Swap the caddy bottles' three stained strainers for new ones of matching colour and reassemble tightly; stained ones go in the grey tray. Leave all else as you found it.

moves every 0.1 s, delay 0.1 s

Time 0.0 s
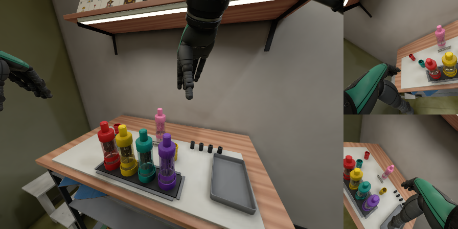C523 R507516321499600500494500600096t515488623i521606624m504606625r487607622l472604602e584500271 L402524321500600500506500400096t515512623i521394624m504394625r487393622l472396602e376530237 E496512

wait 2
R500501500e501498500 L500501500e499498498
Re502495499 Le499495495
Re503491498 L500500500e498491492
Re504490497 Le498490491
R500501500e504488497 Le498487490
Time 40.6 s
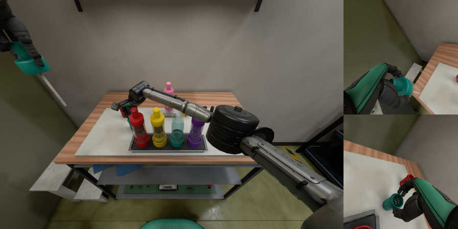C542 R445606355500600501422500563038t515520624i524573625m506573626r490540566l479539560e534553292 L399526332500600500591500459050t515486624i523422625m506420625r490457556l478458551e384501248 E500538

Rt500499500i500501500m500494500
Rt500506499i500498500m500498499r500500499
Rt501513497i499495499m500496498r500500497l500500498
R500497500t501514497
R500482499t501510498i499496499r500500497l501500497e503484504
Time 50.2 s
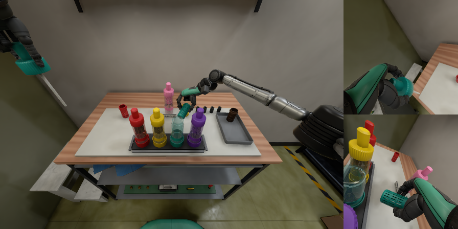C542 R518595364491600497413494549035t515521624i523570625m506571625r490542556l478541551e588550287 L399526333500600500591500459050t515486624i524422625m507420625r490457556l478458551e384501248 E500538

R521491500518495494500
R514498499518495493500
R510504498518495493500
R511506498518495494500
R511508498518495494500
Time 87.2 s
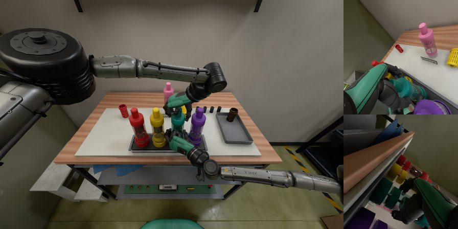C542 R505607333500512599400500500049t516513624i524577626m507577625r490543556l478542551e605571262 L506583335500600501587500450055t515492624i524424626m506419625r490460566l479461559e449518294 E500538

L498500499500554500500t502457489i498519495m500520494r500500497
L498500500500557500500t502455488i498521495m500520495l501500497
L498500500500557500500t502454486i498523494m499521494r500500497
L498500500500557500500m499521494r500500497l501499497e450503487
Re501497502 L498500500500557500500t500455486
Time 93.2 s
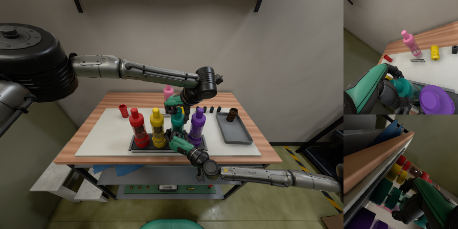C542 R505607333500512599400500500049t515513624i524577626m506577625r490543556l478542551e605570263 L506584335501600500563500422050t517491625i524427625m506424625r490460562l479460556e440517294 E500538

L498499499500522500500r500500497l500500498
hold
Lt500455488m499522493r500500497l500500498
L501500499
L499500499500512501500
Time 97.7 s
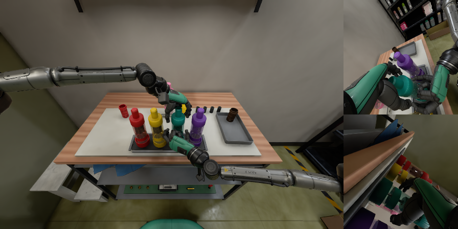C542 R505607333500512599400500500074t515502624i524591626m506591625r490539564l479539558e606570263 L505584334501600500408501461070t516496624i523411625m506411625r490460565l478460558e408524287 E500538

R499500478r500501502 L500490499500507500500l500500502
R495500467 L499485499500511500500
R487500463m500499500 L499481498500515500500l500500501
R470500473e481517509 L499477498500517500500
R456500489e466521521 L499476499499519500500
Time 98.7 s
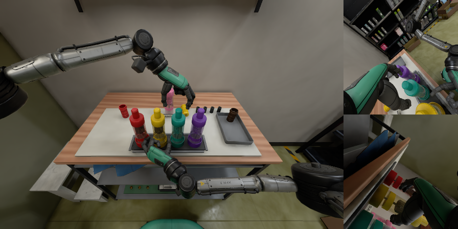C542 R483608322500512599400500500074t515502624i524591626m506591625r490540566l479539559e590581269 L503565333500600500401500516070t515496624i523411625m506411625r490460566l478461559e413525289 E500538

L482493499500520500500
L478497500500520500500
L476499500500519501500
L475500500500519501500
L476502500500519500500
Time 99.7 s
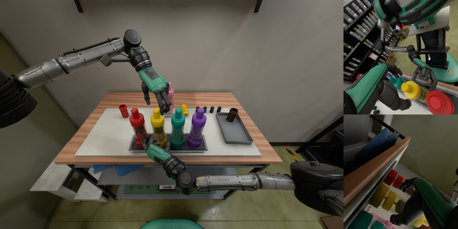C542 R483607323500512599400500500074t515502624i524591626m506591625r490540566l479539559e590580269 L483572332500600500425500566070t515496624i523411625m506411625r490460566l478461559e412532290 E500538

L500516500
L501507500
hold
hold
hold
R500499510 L500505499
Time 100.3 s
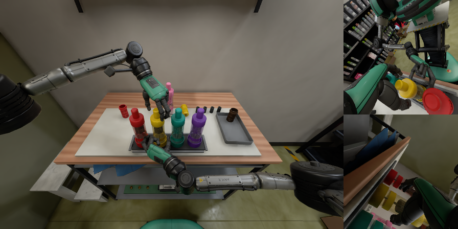C542 R483607323500512599400500500074t515502624i524591626m506591625r490540566l479539559e590580269 L483577332500600500425500566070t515496624i523411625m506411625r490460566l478461559e412534290 E500538

R500499520500499500500t500504500i500498500m500497500 L499511498
R500499523t500506500i500496500m500495500 L499515499
R500499518t500506500m500495500 L500514500t500497500i500503500m500503500
R500499510t500506500i500496500m500495500 L500511500t500494500i500505500m500505500
Rt500505500i500496500m500495500 L500507500i500505500m500505500
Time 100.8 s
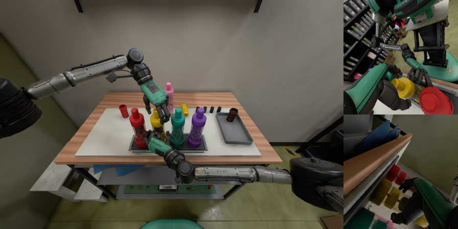C542 R483607332499512599400500499064t515508624i524588626m506586625r490540566l479539559e589579271 L483583332500600500425500566067t515494624i523412625m506412625r490460566l478461559e412537290 E500538

Rt500505500i500496500m500495500 Lt500495500i500505500m500505500
Rt500504500i500496500m500495500 Lt500495500i500505500m500505500
R500500500t500499500i500496500m500495500 L500500500i500505500m500505500
Rt500499500i500495500m500499500 Lt500501500i500505500m500505500
Ri500495500 L500500499500498500500i500505500m500500499
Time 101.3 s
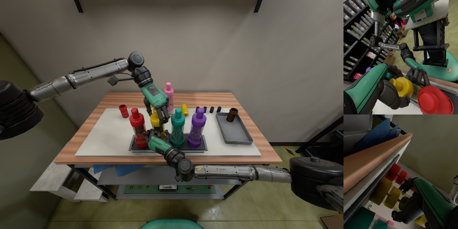C542 R483607332499512599400500499055t515511624i524581626m506580625r490540566l479539559e589579271 L483584332500600500425500566054t515489624i523420625m506419626r490460566l478461559e412537290 E500538

Rt500501500i499500500m500499500 L500500500500486500500i500505500e488496494
Rt501517498i499493499m500491498r500500499l500500499 L500500501500472500500t501483498i500506499m500507498r500500499l501500499
Rt502534493i498484497m499484495r500500497l500500498 L500500501500457500500t502466493i499514497m500516496r500500497l501500497
Rt504545486i498478495m499478493l501500497 L501500500500448500500t504454486i498520495m500522494e462492475
Rr500500497e499499503 L501500500500446499500t507456487m499522494r500500497
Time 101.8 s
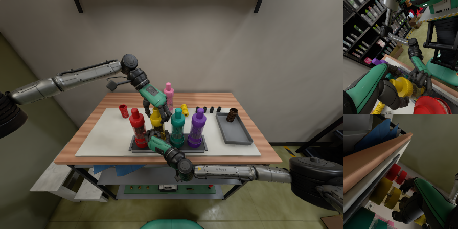C542 R483607332499512599400500499050t515513624i523578625m506578624r490540564l479539558e589579271 L483584332499600499403499526051t511488624i525424625m507420625r490459565l479460558e400535283 E500538

Rt505546485i498479496m499479495r500500497l501501497 L501500502501447499500t510455486i496520495m498524493r500500497l501500498
L501500503502449500500t512455486r500500497l501499498
Rm499478494r500500497l500500498 L501500502502452500500l501500498
Rt505544485i499477495m500477493r500501497l500500498 L500501500501454500500t504467492i498515497m499517496l500500499
L500501501501454500500t499490499i500505499m500505499r500500501l500500501
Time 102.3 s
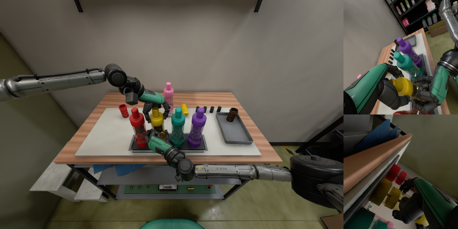C542 R483607332498512599400500498050t514514624i523579625m506579625r490540560l479540554e589578272 L484583333499600499414499448050t517487624i525424625m507421625r490459562l479460555e392528276 E500538

R500500501500501500500 L500501501501452500500t497501500i501500500m501499500l500500501
R501500501r500501498l500501498 L501501501501449500500t497502500m501499500
L501501502501445500500i499500500
L501501502500442501500t500498500i498500500m499500500r500501503l500501502
Rr499501499l500501499 L501500501500442501500t502491500i498503500m498502500l500501503e547496529
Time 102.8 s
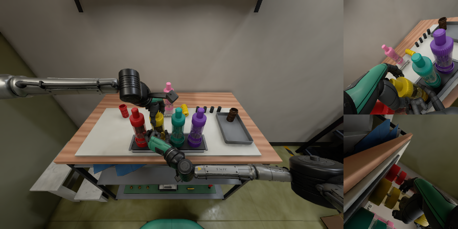C542 R483607332499512599400500499050t515514624i524579625m507579625r490541557l479541552e589578272 L485583333501600500485500401055t514490624i526422625m508418625r490459563l479460556e399523281 E500538

L501500500500442501500t502483499i498507500m498506500r500500499l501500501
L501499500500442501500t502477497i498512499m499511498r500500497l501499498e551496522
R500500501 L502500499499448502500e549488516
Re499500501 L502500499499458502500t501482497i499511498m500510498r500500498e543480508
L502499499499473501500t500492499i499505499m500504499r500499500e529483503
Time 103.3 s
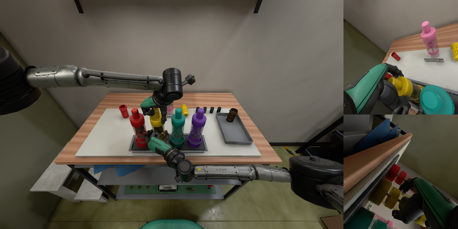C542 R483607332499512599400500499050t515514624i524578625m507579625r490542556l478542551e589578272 L485584334501600501575500434051t515486624i524422626m506418625r490460562l479460556e422521292 E500538

Lt500501500i500499500m500499500r500500501l500500502e514486499
L500499499500507500500t500501500i500499500m500499500e498485495
L499499499500524500500t500502500i500498500m500499500
L499499499499539500500t500503500i500499500m500498500e470490489
L498500499499550500500t500504500i500497500m500496500
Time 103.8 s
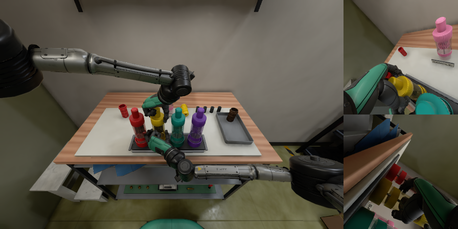C542 R483607332499512599400500499050t516514624i524578625m507578625r490542556l478542551e589578272 L485584333500600501576500436056t515488624i525418625m507416625r490459563l478460557e424512290 E500538

L499500499500556499500t500507500i499492500m500494500r500500501l500501501
L499500499500557499500m500497500r500500502
L499499500500557500500i499496500r500500502
L499499500500557500500r500500502l501500501e458511475
L499499500500553499500
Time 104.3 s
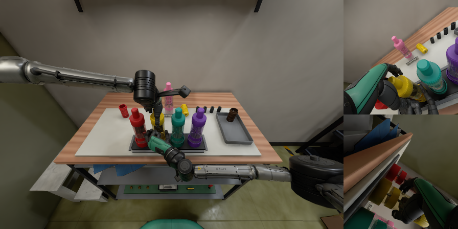C542 R483607332499512599400500499050t516514624i524578625m507579625r490542556l478542551e589578272 L485584333500600499497499400069t514495624i524410625m507411625r490460565l478461558e404515282 E500538

L499499500500547499500
L499499500500544499500e484510489
L499500501500542498500
L500500501500541498500
L500499501500542499500e501532508
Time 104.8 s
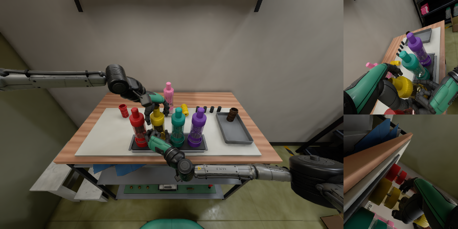C542 R483607332499512599400500499050t516514624i524578625m507578625r490542556l478542551e589578272 L484583332500600500423500437070t514496624i524411626m507411625r490460566l479461559e393520275 E500538

L499499500500548500500e508540514
L498500500500553500500
L499500500500556500500
L500499500500555500500t501497500i500503500m500503500
L500500499500548500500t501495500i500504500m500505500
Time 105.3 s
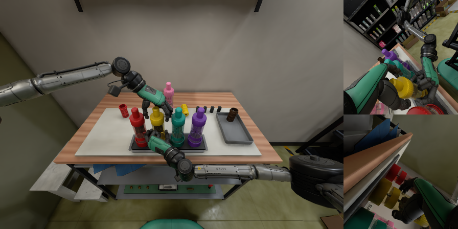C542 R483607332499512599400500499050t515514624i524578625m507579625r490542556l478542551e589578272 L484583333500600500402500518069t514496624i524411626m507411625r490460566l479461559e400535283 E500538

L499499499500538500500i500504500m500505500e531500517
L499499500500521501500t500495500i500504500m500505500
Lt500496500i500504500m500505500
Lt500501500i500505500m500505500
L500500500500496500500i500505500
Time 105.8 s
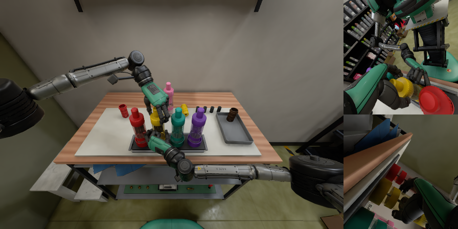C542 R483607332499512599400500499050t516514624i524578625m507578625r490542556l478542551e589578272 L483583332500600499425500566058t516490624i524417626m507418625r490460566l479461559e412536290 E500538

L501500500500484500500t500483498i499506499m500507498r500500499l500500499
L501500500500470500500t502467494i499512498m499513496r500500497l500500497
L500500500501456500500t503461491i499515498m499517495e465495479
Rm499478494r500501500 L500500500500448500500t503469494i499512498m499516496r500500497
L500500500500447500500t502473495m500515497r500500497l501499498
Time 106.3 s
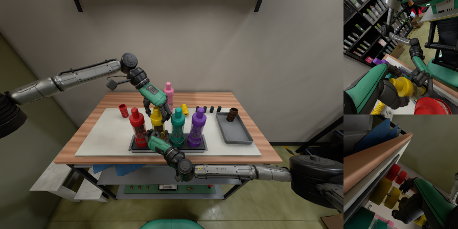C542 R483607332499512599400500499050t516514624i524578625m507578625r490542556l478542551e589578272 L484583333499600500406500533051t515487624i524422625m506420625r490460564l479461557e403536285 E500538

L501500500500449500500t502481497i499508499m500511498l501499498e474484478
L501501501500451500500t502487499i500505500m500508499r500500497l501499498
L501501501500454500500t502490499i500503500m499507499l500500498
L500501501500455500500t501494500i500502500m499505500r500499497l500500498
L500501500500453500500l500499498
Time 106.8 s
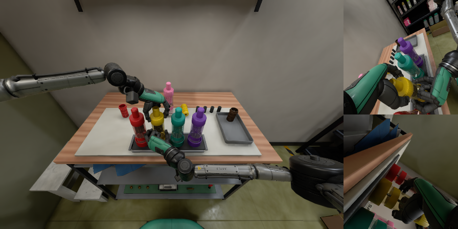C542 R483607332499512599400500499050t515514624i524578625m507579625r490543556l478542551e589578272 L484583333500600500415500447052t515488624i524422625m507420625r490460560l479460554e392528275 E500538

L500501500500452500500t501492500i499503500m500507499l500499499
L500502501500448501500t501489499i499505499m500509498r500499499
L500502502500444501500t501487499m500510498l500499499
L501501501500442501500i499506499r500499499
L501501501500442501500t502486499r499499499e546494528
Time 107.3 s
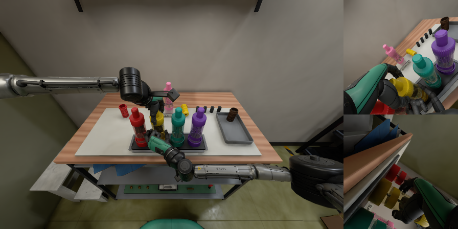C542 R483607332499512599400500499050t515514624i524578625m507579625r490543556l478542551e589578272 L485583333501600500487500401052t515488625i524422625m507420625r490458558l478459552e399523281 E500538

L501501501500442501500r499499499
L501501500499443501500t502487499e553492522
L501501499499449501500e548483513
L501501499499458502500t501489499i500504500m499508499e541477506
L501500499499474501500t501495500i500502500m500503500e529481502
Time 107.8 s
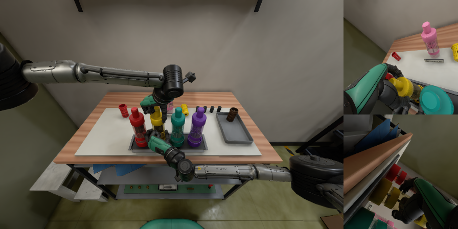C542 R483606332499512599400500499049t516514624i524578625m507578625r490543556l478542551e589578272 L485582334501600501576500435052t515488625i523422625m507420625r490457557l478458551e423519292 E500538

L501501498499489501500t500501500i500499500m500499500
Le505494499
Lt500502500i500499500m500499500
Lt500503500i499499500m500499500
Lt500505500i499496500m500496500r500500501
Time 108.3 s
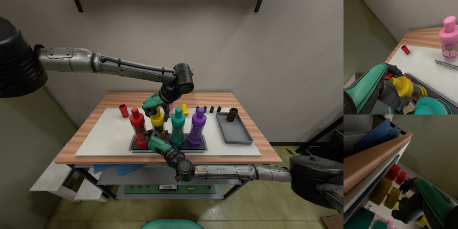C542 R483607332499512599400500499050t516514624i524578625m507578625r490543556l478542551e589578272 L485583334500600501589501455055t515489625i524419625m507417626r489457557l478458551e431513292 E500538

Lt500506500i499491500m500493500r500502504l500500503
Li500491500m499493499r500501503l501502505
Li500495500m499497500r501503504l500501503
Li501500500r501502504l501502504
L500499500500511500500m500501500
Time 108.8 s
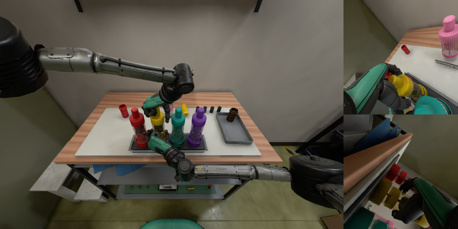C542 R483607332499512599400500499050t516514624i524578625m507578625r490543556l478542551e589578272 L485583333500600500589500454071t515495625i523409625m506410625r490459560l478460555e431513292 E500538

L499499500500526500500m500501500r500500502l501501503
L498499500500541500500i500501500r500500502l500500502
L498500500500551500500e458494484
L499500499500556499500l500500501
L499499499500557499500r499499501e450503476
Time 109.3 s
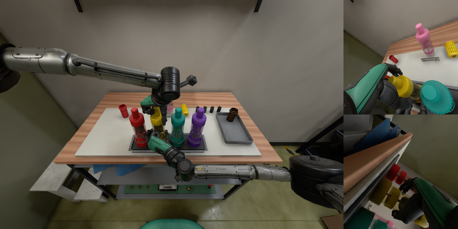C542 R483607332499512599400500499050t516514624i524578625m507578625r490543556l478542551e589578272 L485583333500600500554500416070t515496625i524411625m506411625r491461565l479461559e419511288 E500538

L499500499500557500500
L499500499500557500500e460511476
L499500500500552499500e470507479
L499498501500545499500
L500499500500541499500
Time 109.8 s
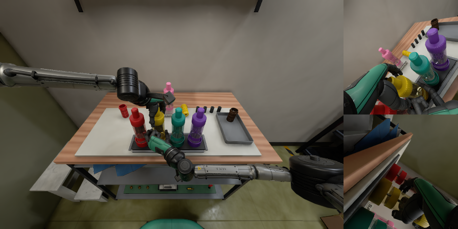C542 R483607332499512599400500499050t516514624i524578625m507579625r490543556l478542551e589578272 L484583333499600500458499409070t515496625i524411625m506411625r490460566l479461559e397515277 E500538

L500500500499540499500
L500499501500540499500
Re500500500 L500499501500541499500e499533508
L499499500500547500500e507539514
L498500500500552500500
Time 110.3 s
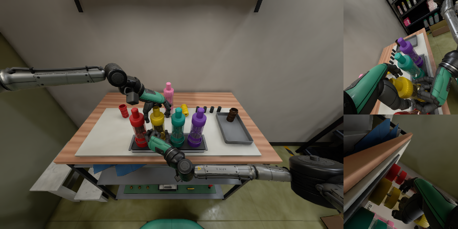C542 R483607332499512599400500499050t516514624i524578625m507578625r490543556l478542551e589578272 L484583333500600500408500461070t515496625i524411625m506411625r490460566l479461559e393524276 E500538

L499499500500556499500
L500500500500556499500t500498500i500503500m500503500
L500499499500549500500t500496500i500506500m500505500e537505524
L500499499500539500500m500505500
L499499500500522501500t500496500i500505500m500505500
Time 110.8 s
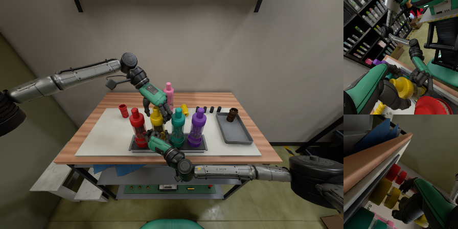C542 R483607332499512599400500499050t515514624i524578625m507579625r490543556l478542551e589578272 L484583332501600500414501550065t515494625i524414625m506413625r490460566l479461559e407535287 E500538

L499500500500508501500t500496500i500505500m500505500
L499500500i500505500m500505500
L500500500500497500500t499500500i500501500m500501500
L501500500500485500500t500489500i499504500m500504499r500500499l500500499
L501500500501471500500t502475497i499510499m500511497r500500497l500500497e475496487
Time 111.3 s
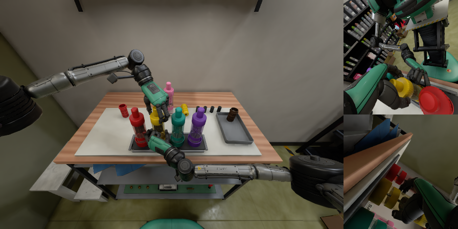C542 R483606332499512599400500499050t515514624i524578625m507578625r490543556l478542551e589578272 L483582332500600499424501565056t515491625i524421625m506420626r490460566l479461559e412535290 E500538

L500500500501457501500t503464492i498516497m500517495l501500497
L500500500500448500500t503468493i499514497m500515496r500500497
L500500500500447499500t503471494i499515497m500517496r500500497l501499498e468487475
L501500500500449500500t503478496i499512498m500513497l501500498
L501500500500452500500t503483498i498509499m499510498r500500497l500500498e483476482
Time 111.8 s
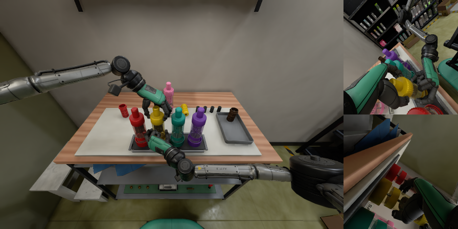C542 R483607332499512599400500499050t516514624i524578625m507579625r490543556l478542551e589578272 L484582333500600500400500497051t514487624i524422625m506420625r490460562l479460556e397532280 E500538

L501501500500454500500t503488499i498506500m499508499r500499497l500500498
L500501501501456500500t502492500i499504500m500506500l500500498
L500501501501457500500t501493500i499504500m500505500r500499498l500499498e502490500
L500501501500456500500r500499499e507501508
L500501500500453500500t500489499i499506499m500507498l500499499
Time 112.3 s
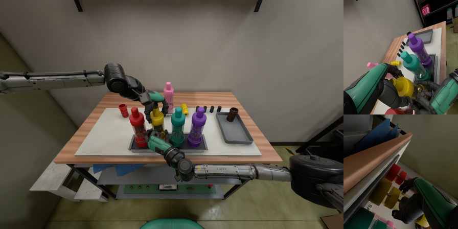C542 R483607332499512599400500499049t515514624i524578625m507579625r490543556l478542551e589578272 L484582333500600500433500425053t515489625i524422625m506420626r490459558l478460553e393522275 E500538

L501501501500448501500t500486498i499508499m500509498r500499499l500499499
L501501501500444501500t501477496i499512498m500513497r500499500l500499500
L501501501500442501500t502463491i498519497m500519495e545492528
L501500500500442501500t503456487i498523495m500523493r500499500
L501500500499442501500m500524493r500499499l501500499e551498524
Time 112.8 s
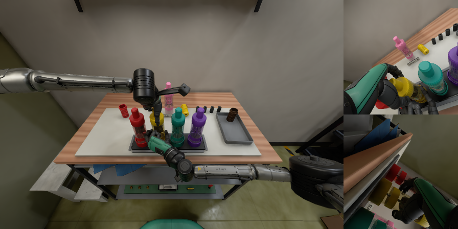C542 R483607332499512599400500499049t515514624i524578625m507579625r490543556l478542551e589578272 L485583333501600500520500402051t515488624i524422625m506420625r490458557l478458552e407521285 E500538

L501500499499446501500t504456486i497523494m500525492e549491516
L501500499499455501500i497523494l500500499e545481509
L502498499499468501500m499525492e534480503
Rm499479494 L501494499499484500500e518483499
L500495498499495500500e507490498
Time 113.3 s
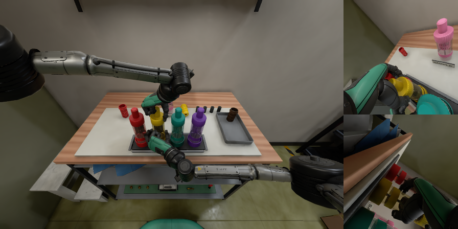C542 R483607332499512599400500499050t516514624i524578625m507578625r490543556l478542551e589578272 L485582334500600501588500453050t515487624i525423625m506420625r490457557l478458551e430513292 E500538

L500495499
hold
hold
hold
L500486499e503485495
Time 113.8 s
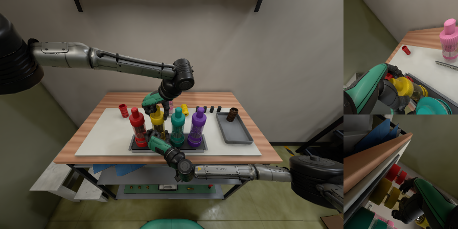C542 R483607332499512599400500499050t516514624i524578625m507578625r490543556l478542551e589578272 L485580333500600501589500455050t515487624i525423625m506420625r490457557l478458551e430511291 E500538

Rt501535491i498483497m499484497 L500471499e503474490
Rt500512498i499494499m500494499 L501458499e504466485
R500500499t500499500i500501500m500500499 L501454499e503469484
R500498494497501501500t501499500m500501500 L500448499e504467481
R500497489493503502500t501499500i501502500m500502500 L500445499e506466478
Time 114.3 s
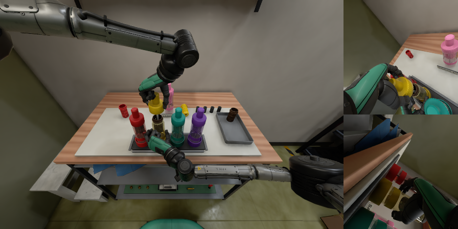C542 R483607332500512599400500500053t516511624i524580625m507579625r490543556l478542551e589578272 L485563333500600500589500455050t515487624i524423625m506421625r490457556l478458551e432499286 E500538

R499494482489504504500t500499500i500502500m500502500 L500443499e508468477
R499493477487505505500t500495500i500506500m500505500r500499501l500499501 L500443499e506476481
R499490476485506505500t500490499i500510500m500510500r500498504 L495445499e501481483
R499488479483507505500t499491500i500511500m500511500r500499503l501498505 L487449499e498480480
R498486486482507506500t499495500i500505500m500506500r500499507l501499504 L470465500e483484479
